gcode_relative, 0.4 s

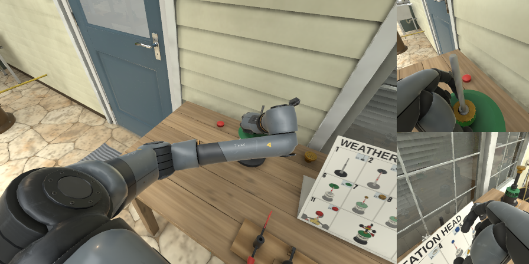R 595 -324 1082, 46 33 -82, 48 -87 -9, 25, tips 17 18 108, 26 74 109, 6 44 75, -13 40 67. L 670 168 913, 46 -12 -88, -13 -99 7, 27, tips 17 -16 108, 27 -76 109, 6 -44 75, -13 -40 66. Base. Head 36 44. Camera 117 47 1403, 58 42 -69, 58 -81 0

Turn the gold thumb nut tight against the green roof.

T1 G91 G1 X0.0 Y0.0 Z0.0 A0.0 B0.0 C0.0 S24.8
T2 G91 G1 X0.2 Y1.4 Z-1.0 A0.1 B-0.2 C-0.4 S20.9
T2 M100 (thumb) -0.1 -5.9 0.0
T2 M100 (index) -0.3 5.1 -0.4
